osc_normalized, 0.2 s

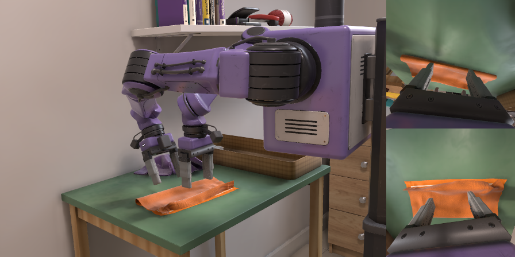R 387 52 835, -1 1 -100, 8 100 1, 80. L 494 51 824, -43 8 -90, -17 -99 -1, 80. Base. Camera -240 883 1185, 59 -78 -20, -80 -60 -5

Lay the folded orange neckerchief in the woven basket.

[0.015, 0.048, -0.041, -0.010, 0.002, -0.056, -0.70, 0.000, 0.000, 0.000, 0.000, 0.000, 0.000, -0.69, 0.000, 0.000, 0.000]
